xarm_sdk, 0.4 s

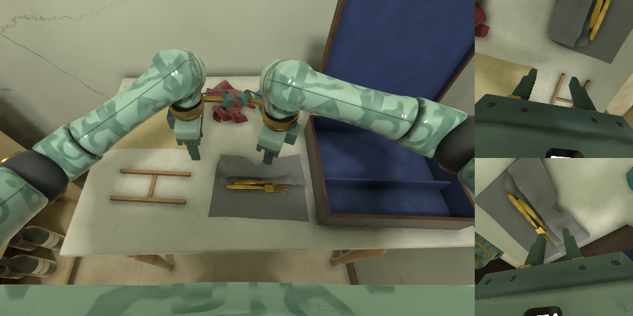R 438 -82 98, -1 0 -100, 92 -40 -1, 32. L 463 101 101, 0 0 -100, -100 0 0, 60. Base. Head 0 58. Camera 133 0 566, 53 0 -85, 0 -100 0
right.set_servo_cartesian([437.8, -81.6, 97.6, -179.6, 0.0, 66.5])
right.set_gripper_position(244)
left.set_servo_cartesian([462.9, 101.0, 101.1, -179.8, 0.2, -90.3])
left.set_gripper_position(462)
base.move(0.0, 0.0, 0.0)
head.move(0.0, 58.0)

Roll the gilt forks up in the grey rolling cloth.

right.set_servo_cartesian([432.3, -113.5, 111.4, -179.5, 0.6, 52.8])
left.set_servo_cartesian([462.9, 100.9, 101.1, -179.8, 0.2, -90.3])
